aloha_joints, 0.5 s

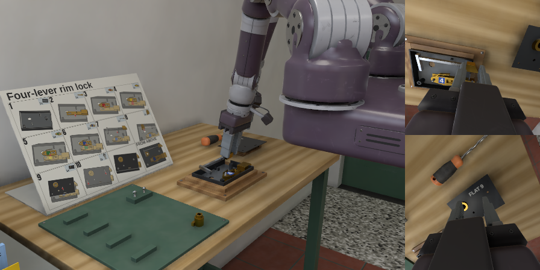R joints 13 52 16 91 -21 9 32, 514 -310 75, 21 -10 -97, -43 -90 0, 46. L joints -43 65 2 88 -26 17 68, 432 -121 52, 20 0 -98, -1 -100 0, 29. Torso joints 833. Base. Camera -158 789 424, 58 -76 -29, -79 -61 1
[-0.757, 1.141, 0.031, 1.544, -0.460, 0.304, 1.184, 0.31, 0.234, 0.912, 0.276, 1.581, -0.358, 0.152, 0.557, 0.49, 0.833, 0.000, 0.000, 0.000]

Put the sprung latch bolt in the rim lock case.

[-0.762, 1.132, 0.047, 1.550, -0.520, 0.291, 1.248, 0.00, 0.234, 0.912, 0.276, 1.581, -0.358, 0.151, 0.557, 0.49, 0.833, 0.000, 0.000, 0.000]
